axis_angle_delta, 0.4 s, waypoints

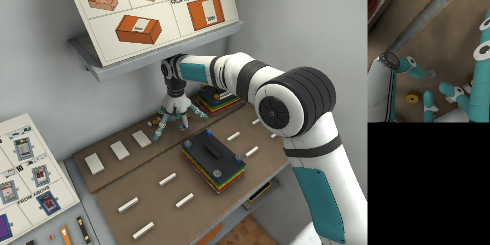R 694 -36 37, 0 0 -100, 99 -10 0, 35, tips 0 -26 132, 112 -36 130, 15 21 133, -15 21 132, -110 -35 132. Base. Camera 186 309 648, 57 -42 -70, -60 -80 -1

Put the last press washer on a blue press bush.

position: 0.1 0.1 -2.4; rotation: -0.06 -1.00 -0.02 0.1; gripper: 3.5; thumb: 0.0 0.1 0.0; index: 0.2 0.0 -0.2; middle: 0.0 0.0 0.0; ring: 0.0 0.0 0.0; little: -0.4 -0.1 -0.4
base: 0.0 0.0 0.0
